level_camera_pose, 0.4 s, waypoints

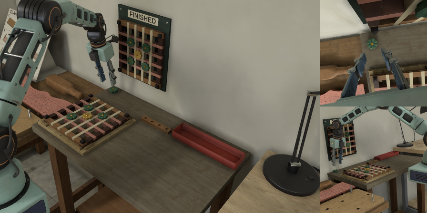R -199 640 1188, 13 97 19, 85 -1 -53, 49. Base. Camera 725, 3 55 84, 100 -5 0
R450660547513597519585499447049 B500500500

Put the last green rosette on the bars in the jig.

R454668553515597520580500440049
